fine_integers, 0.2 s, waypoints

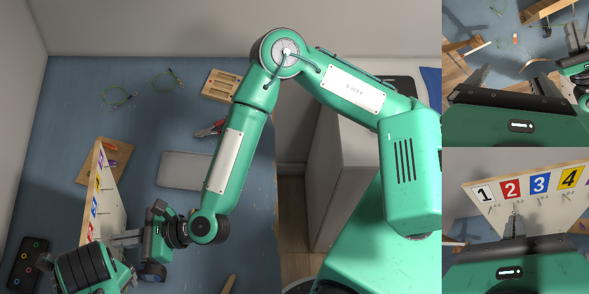R 536 287 333, 78 50 -38, 55 -84 1, 3. L 425 419 434, 0 0 -100, 0 -100 0, 110. Base. Camera 101 537 1445, 30 -43 -85, -83 -56 0
53585,28690,33302,-22825,-6859,-15274,348,42547,41856,43400,31398,16,-30,11000,0,0,0

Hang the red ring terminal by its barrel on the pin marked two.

53584,28689,33307,-22825,-6859,-15275,0,42544,41863,43398,31408,17,-14,11000,0,-1,-1
